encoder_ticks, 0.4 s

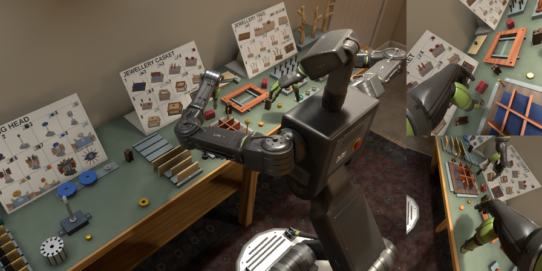R joints 49 88 -55 126 94 -49 -16, 371 -285 127, 1 0 -100, 65 76 1, 96, tips 15 -12 123, 21 106 124, 4 106 125, -13 107 122, -28 104 102. L joints 77 17 -76 81 62 -61 25, 571 -41 131, 0 -4 -100, -77 64 -3, 36, tips 15 -11 125, 15 -82 126, 7 -44 74, -10 -40 66, -21 -39 59. Torso joints 394. Base. Camera -391 886 1125, 56 -50 -67, -67 -74 -1
2601,3050,1421,3481,3122,1493,1867,96,15,-12,123,21,106,124,4,106,125,-13,107,122,-28,104,102,2924,2241,1179,2967,2757,1353,2332,36,15,-11,125,15,-82,126,7,-44,74,-10,-40,66,-21,-39,59,394,0,0,2048

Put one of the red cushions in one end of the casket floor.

2601,3050,1420,3482,3119,1494,1868,96,15,-12,123,21,106,124,4,106,125,-13,107,122,-28,104,102,2940,2102,1145,2782,2650,1332,2509,37,15,-11,124,15,-82,126,7,-44,74,-10,-40,66,-21,-39,60,395,0,0,2048
